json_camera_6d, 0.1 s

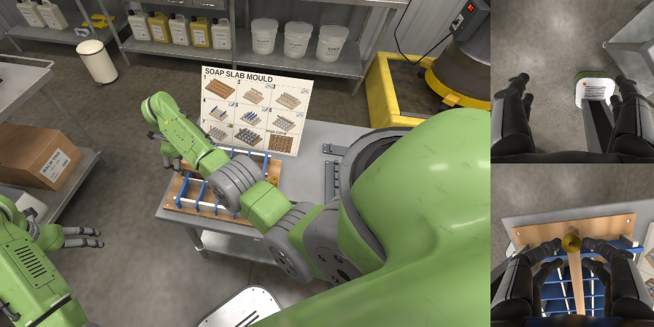R -226 -1 827, 0 57 82, 29 -79 54, 30, tips 18 -23 147, 18 23 146, -18 23 146, -18 -24 146. L -468 241 617, 0 57 82, 84 -45 31, 126, tips 18 74 147, 18 -74 147, -18 -74 147, -18 74 147. Base. Head -33 55. Camera 773, 0 -57 -82
{"right": {"position": [-0.226, -0.001, 0.827], "rotation": [-0.957, -0.238, 0.165, 0.289, -0.787, 0.545], "gripper": 0.030, "thumb": [0.018, -0.023, 0.147], "index": [0.018, 0.023, 0.146], "middle": [-0.018, 0.023, 0.146], "ring": [-0.018, -0.024, 0.146]}, "left": {"position": [-0.468, 0.241, 0.617], "rotation": [-0.547, -0.688, 0.477, 0.837, -0.449, 0.312], "gripper": 0.126, "thumb": [0.018, 0.074, 0.147], "index": [0.018, -0.074, 0.147], "middle": [-0.018, -0.074, 0.147], "ring": [-0.018, 0.074, 0.147]}, "base": [0.000, 0.000, 0.000], "head": [-0.579, 0.964]}

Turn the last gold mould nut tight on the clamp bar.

{"right": {"position": [-0.227, 0.001, 0.826], "rotation": [-0.912, -0.336, 0.234, 0.410, -0.750, 0.519], "gripper": 0.022, "thumb": [0.019, -0.020, 0.147], "index": [0.018, 0.019, 0.146], "middle": [-0.018, 0.019, 0.146], "ring": [-0.018, -0.020, 0.146]}, "left": {"position": [-0.468, 0.241, 0.617], "rotation": [-0.547, -0.688, 0.477, 0.837, -0.449, 0.313], "gripper": 0.126, "thumb": [0.018, 0.074, 0.147], "index": [0.018, -0.074, 0.147], "middle": [-0.018, -0.074, 0.147], "ring": [-0.018, 0.074, 0.147]}, "base": [0.000, 0.000, 0.000], "head": [-0.579, 0.964]}
